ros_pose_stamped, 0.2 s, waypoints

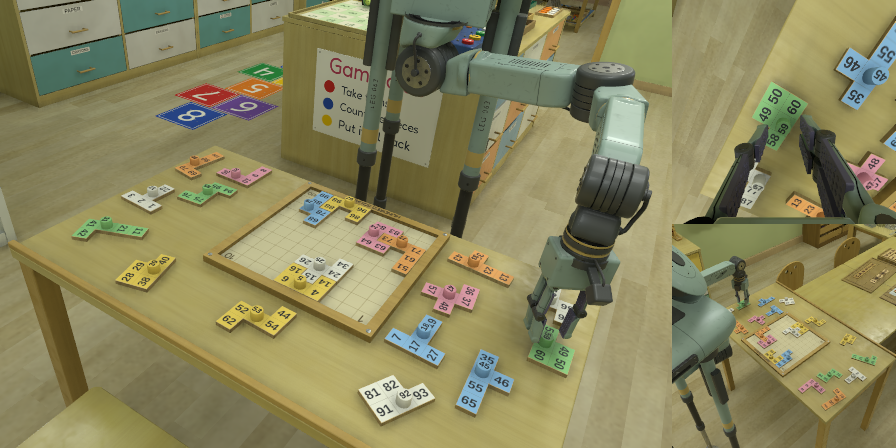R 714 329 47, 0 0 -100, 33 -95 0, 40. Base. Camera 1390 178 603, -79 -24 -56, -34 94 8
pose: {position: {x: 0.7137, y: 0.3293, z: 0.0466}, orientation: {x: 0.986, y: 0.165, z: -0.001, w: 0.002}}
gripper: {position: 0.0399}
base: {forward: 0.0000, left: 0.0000, turn_left: 0.000}

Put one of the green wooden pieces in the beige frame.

pose: {position: {x: 0.7142, y: 0.3298, z: 0.0295}, orientation: {x: 0.986, y: 0.165, z: -0.001, w: 0.002}}
gripper: {position: 0.0129}
base: {forward: -0.0001, left: -0.0003, turn_left: 0.000}
